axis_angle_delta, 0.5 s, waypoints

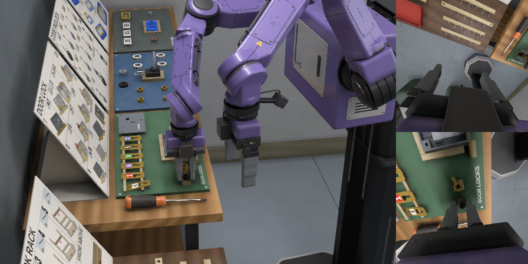R 485 71 29, 0 -1 -100, -99 15 0, 22. L 446 381 243, 0 0 -100, 0 -100 0, 94. Base. Camera 818 1435 993, -22 -83 -51, -96 27 -1

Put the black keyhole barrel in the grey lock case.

right position: -0.1 -0.2 1.5; gripper: 0.0
base: 0.0 0.0 0.0
